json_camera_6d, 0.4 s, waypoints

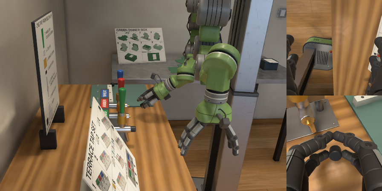R -5 30 1366, -79 49 38, 20 -38 90, 0, tips 18 -8 146, 18 5 146, -18 20 146, -18 -17 146. L 184 149 795, -4 92 39, -100 -1 -8, 126, tips 18 74 147, 18 -74 147, -18 -74 147, -18 74 147. Base. Camera 648, 4 -92 -39
{"right": {"position": [-0.005, 0.030, 1.366], "rotation": [-0.582, -0.788, -0.200, 0.201, -0.377, 0.904], "gripper": 0.000, "thumb": [0.018, -0.008, 0.146], "index": [0.018, 0.005, 0.146], "middle": [-0.018, 0.020, 0.146], "ring": [-0.018, -0.017, 0.146]}, "left": {"position": [0.184, 0.149, 0.795], "rotation": [0.072, 0.391, -0.918, -0.996, -0.011, -0.083], "gripper": 0.126, "thumb": [0.018, 0.074, 0.147], "index": [0.018, -0.074, 0.147], "middle": [-0.018, -0.074, 0.147], "ring": [-0.018, 0.074, 0.147]}, "base": [0.000, 0.000, 0.000]}

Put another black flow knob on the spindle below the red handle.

{"right": {"position": [-0.011, 0.066, 1.258], "rotation": [-0.101, -0.913, -0.395, -0.043, -0.393, 0.919], "gripper": 0.000, "thumb": [0.018, -0.005, 0.145], "index": [0.018, 0.001, 0.145], "middle": [-0.018, 0.016, 0.145], "ring": [-0.018, -0.013, 0.145]}, "left": {"position": [0.184, 0.150, 0.795], "rotation": [0.072, 0.392, -0.917, -0.996, -0.012, -0.083], "gripper": 0.126, "thumb": [0.018, 0.074, 0.147], "index": [0.018, -0.074, 0.147], "middle": [-0.018, -0.074, 0.147], "ring": [-0.018, 0.074, 0.147]}, "base": [0.000, 0.000, 0.000]}
